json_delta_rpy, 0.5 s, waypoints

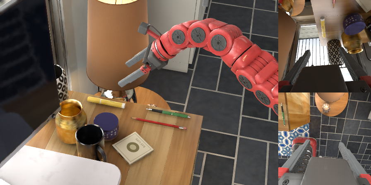R 617 -354 277, 0 0 -100, 0 -100 0, 80. L 804 -71 150, 68 2 -73, -2 100 0, 80. Camera 547 917 1063, 15 -70 -70, -97 -24 2

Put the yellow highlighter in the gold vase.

{"right": {"position": {"x": 0.0, "y": 0.2, "z": -60.2}, "rotation": {"roll": -0.1, "pitch": 0.0, "yaw": 0.0}}, "left": {"position": {"x": 0.4, "y": 0.0, "z": -60.1}, "rotation": {"roll": 0.0, "pitch": -0.1, "yaw": 0.0}}}
